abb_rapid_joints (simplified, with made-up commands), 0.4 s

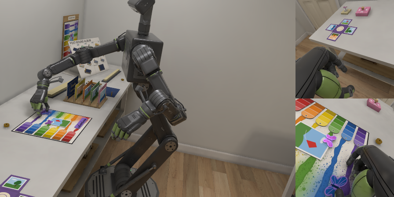R joints 64 6 -86 50 103 -47 -38, 520 74 8, -19 8 -98, 34 94 2, 36, tips 16 11 112, 15 82 114, 6 43 73, -10 40 64, -22 39 58. L joints -37 26 82 114 76 -89 -4, 169 560 164, 18 -29 -94, -87 -50 -1, 19, tips 15 -24 124, 15 -71 125, 7 -43 74, -10 -40 66, -21 -39 59. Torso joints 459. Base. Camera 340 1553 727, -24 -90 -36, -97 19 16
T_ROB_R: MoveAbsJ [64.3,6.4,-86.5,50.2,103.0,-47.0,-37.9], v10, fine, tool0;
T_ROB_R: g_MoveTo 36.5;
T_ROB_R: Set_thumb [16.0,11.3,112.3];
T_ROB_R: Set_index [15.1,82.2,114.0];
T_ROB_R: Set_middle [6.2,43.3,73.5];
T_ROB_R: Set_ring [-9.7,40.1,64.0];
T_ROB_R: Set_little [-21.5,39.0,57.7];
T_ROB_L: MoveAbsJ [-36.5,26.5,81.7,114.2,76.4,-89.2,-3.6], v10, fine, tool0;
T_ROB_L: g_MoveTo 18.5;
T_ROB_L: Set_thumb [14.5,-23.6,124.2];
T_ROB_L: Set_index [15.0,-70.7,125.2];
T_ROB_L: Set_middle [6.7,-43.4,74.3];
T_ROB_L: Set_ring [-9.6,-40.3,65.6];
T_ROB_L: Set_little [-21.2,-39.1,59.4];
Set_torso [459.2];
Set_base [0.0,0.0,0.0];

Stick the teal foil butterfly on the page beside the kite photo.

T_ROB_R: MoveAbsJ [65.4,6.5,-87.0,51.1,102.4,-48.0,-35.8], v20, fine, tool0;
T_ROB_R: g_MoveTo 36.6;
T_ROB_R: Set_thumb [14.1,11.0,113.3];
T_ROB_R: Set_index [15.4,82.1,113.9];
T_ROB_R: Set_middle [6.3,43.3,73.6];
T_ROB_R: Set_ring [-9.7,40.1,65.7];
T_ROB_R: Set_little [-21.4,39.1,58.6];
T_ROB_L: Set_thumb [14.7,-23.6,124.2];
T_ROB_L: Set_index [14.6,-71.0,125.3];
T_ROB_L: Set_middle [6.7,-43.5,74.5];
T_ROB_L: Set_ring [-9.7,-40.8,64.7];
T_ROB_L: Set_little [-21.1,-39.1,59.4];
Set_base [-0.1,0.0,0.0];
